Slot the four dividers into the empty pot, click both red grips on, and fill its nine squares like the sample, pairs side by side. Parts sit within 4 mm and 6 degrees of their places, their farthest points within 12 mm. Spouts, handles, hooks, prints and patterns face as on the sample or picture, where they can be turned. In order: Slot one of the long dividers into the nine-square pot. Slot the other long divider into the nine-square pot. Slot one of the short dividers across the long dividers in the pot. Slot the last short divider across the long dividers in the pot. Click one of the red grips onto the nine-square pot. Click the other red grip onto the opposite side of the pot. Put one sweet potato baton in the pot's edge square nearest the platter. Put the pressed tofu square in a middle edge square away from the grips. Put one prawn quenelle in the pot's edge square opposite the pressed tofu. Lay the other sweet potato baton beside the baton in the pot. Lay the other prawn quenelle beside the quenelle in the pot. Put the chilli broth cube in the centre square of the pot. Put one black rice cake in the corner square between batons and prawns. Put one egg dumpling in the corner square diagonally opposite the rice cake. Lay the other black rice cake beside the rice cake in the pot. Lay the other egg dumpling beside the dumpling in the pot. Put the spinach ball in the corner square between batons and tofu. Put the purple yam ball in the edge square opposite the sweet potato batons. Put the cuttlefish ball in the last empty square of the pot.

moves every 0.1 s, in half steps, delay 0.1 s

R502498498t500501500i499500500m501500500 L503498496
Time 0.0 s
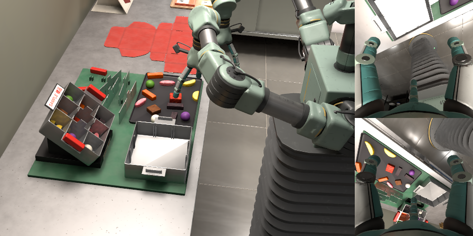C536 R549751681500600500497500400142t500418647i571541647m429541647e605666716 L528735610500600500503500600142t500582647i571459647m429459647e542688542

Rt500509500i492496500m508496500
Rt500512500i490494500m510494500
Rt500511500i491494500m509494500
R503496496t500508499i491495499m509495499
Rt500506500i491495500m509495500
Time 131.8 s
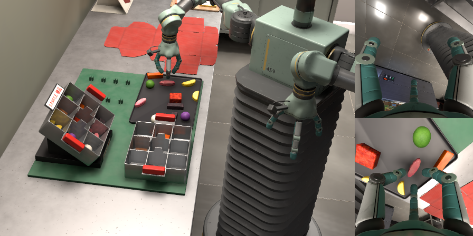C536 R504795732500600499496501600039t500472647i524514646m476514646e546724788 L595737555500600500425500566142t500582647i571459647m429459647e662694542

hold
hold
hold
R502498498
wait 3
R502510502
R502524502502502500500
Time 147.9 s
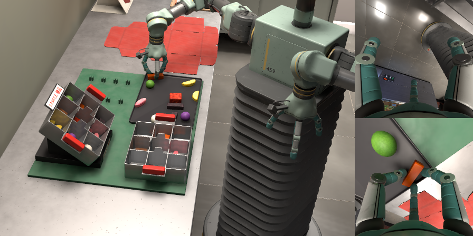C536 R491805744500600500483500599036t500474647i523513647m478513646e546733787 L595737555500600500425500566142t500582647i571459647m429459647e662694542

R505506487e491506496
Re493506496
hold
hold
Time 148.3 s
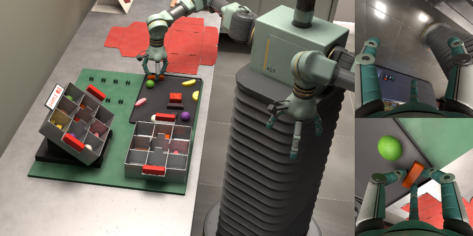C536 R492806742500600500483500599036t500474647i523513647m478513646e545734787 L595737555500600500425500566142t500582647i571459647m429459647e662694542

hold
Rt500505500i496498500m503498500
Rt500506500i495498500m504498500
Rt500506500i495498500m504498500
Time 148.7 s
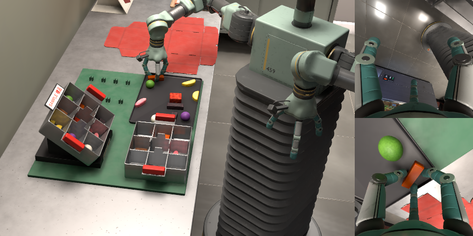C536 R492806742500600500483500599031t500477647i521512647m479512647e545734787 L595737555500600500425500566142t500582647i571459647m429459647e662694542

Rt500502499i498499499m501499499
Rt500503498i496497498m504497498
hold
Rt500505498i496496498
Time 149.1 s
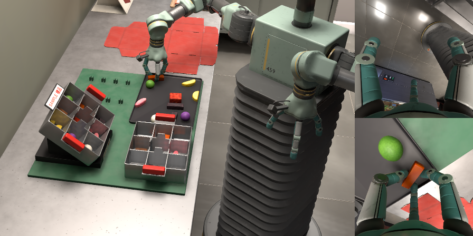C536 R492806742500600500483500599028t500478647i519511646m481512646e545734787 L595737555500600500425500566142t500582647i571459647m429459647e662694542

Rm504497499
hold
hold
R502494500
R502486500
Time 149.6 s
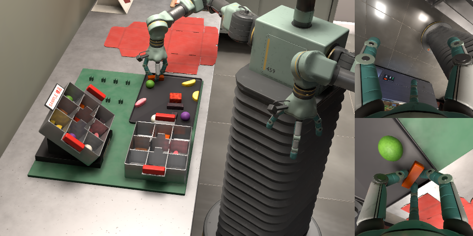C536 R492806742500600500483500599027t500478647i518511646m482511646e545734787 L595737555500600500425500566142t500582647i571459647m429459647e662694542

R502472498500498500500
R504448489500496500500
R504428472500490500500
R506426434500478500500e454472486
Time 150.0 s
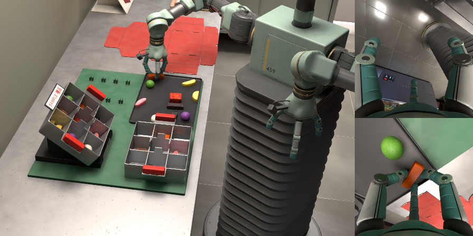C536 R492802741500600500482500598027t500478647i518511646m482511646e544731787 L595737555500600500425500566142t500582647i571459647m429459647e662694542

R505434397500464500500e426482474
R507450367500454500500e395488456
R506460352500450500500e377490442
R508466346500448500500e365486425
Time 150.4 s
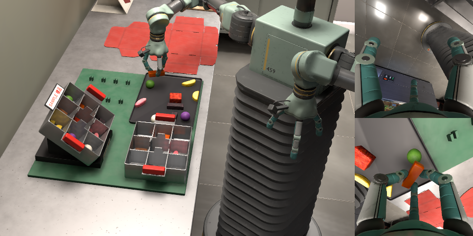C536 R492792726500600500464500593027t500478647i518511646m482511646e531728782 L595737555500600500425500566142t500582647i571459647m429459647e662694542

R508470344500446500500e360486409
R510470343500446500500
R508470342500446500500m502496499
R508470342498446500500
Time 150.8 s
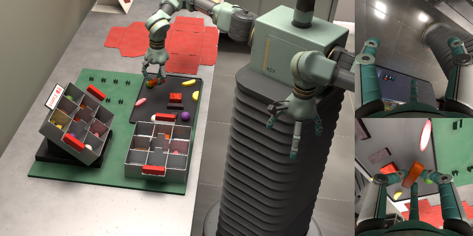C536 R493788702500600500439500579027t500478647i518511646m482511646e510726767 L594737554500600500425500566142t500582647i571459647m429459647e662694542

R508472342498446500500
R508472342498446500500
R510472343500448502500
R510472343500448502500e418470334
